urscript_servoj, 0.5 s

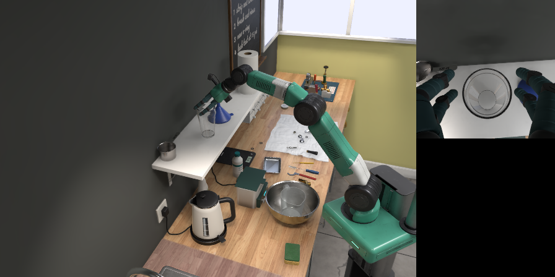R joints 57 33 48 6 53 81, 465 -590 602, 47 -56 -68, -77 -64 0, 94, tips 18 -55 146, 18 55 147, -18 56 147, -18 -56 146. Torso joints 992. Camera 997 781 1390, -30 -78 -55, -91 40 -6
servoj([1.0012, 0.5744, 0.8297, 0.1132, 0.9240, 1.4186])
rq_move(64)
set_thumb([0.018, -0.055, 0.146])
set_index([0.018, 0.055, 0.147])
set_middle([-0.018, 0.056, 0.147])
set_ring([-0.018, -0.056, 0.146])
set_torso([0.992])

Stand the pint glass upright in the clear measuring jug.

servoj([1.0014, 0.5922, 0.7962, 0.1120, 0.9390, 1.4207])
rq_move(119)
set_thumb([0.018, -0.041, 0.146])
set_index([0.018, 0.040, 0.147])
set_middle([-0.018, 0.040, 0.147])
set_ring([-0.018, -0.041, 0.147])
